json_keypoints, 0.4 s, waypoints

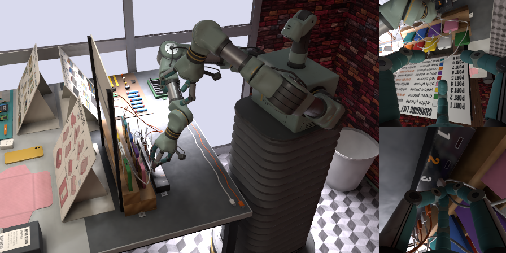R 553 -135 68, 42 -10 -90, 87 -23 43, 0, tips 0 -1 144, 10 7 148, -8 7 148. L 526 -8 460, 25 -28 -93, 2 96 -29, 61, tips 0 39 141, 33 -19 141, -33 -19 141. Base. Camera 1034 944 1116, -41 -70 -59, -87 49 3
{"right": {"points": [502.2, -123.7, 175.9, 544.1, -133.0, 63.4, 561.5, -137.6, 72.0], "thumb": [0.0, -1.4, 144.1], "index": [9.7, 7.1, 147.7], "middle": [-7.8, 6.5, 147.7]}, "left": {"points": [496.7, 26.3, 571.6, 527.1, 31.1, 448.7, 525.3, -46.6, 472.0], "thumb": [0.0, 38.7, 141.0], "index": [33.5, -19.1, 141.0], "middle": [-33.3, -19.2, 140.7]}, "base": [0.0, 0.0, 0.000]}

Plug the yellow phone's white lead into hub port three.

{"right": {"points": [501.3, -124.6, 169.2, 541.1, -133.8, 56.0, 558.7, -138.3, 64.3], "thumb": [0.0, -4.9, 144.1], "index": [2.8, 1.6, 142.1], "middle": [-2.3, 1.1, 142.2]}, "left": {"points": [494.7, 29.1, 566.5, 524.5, 27.0, 445.6, 522.8, -36.4, 464.5], "thumb": [0.0, 29.7, 135.0], "index": [25.0, -14.1, 133.0], "middle": [-24.8, -14.2, 132.7]}, "base": [0.0, 0.1, 0.000]}
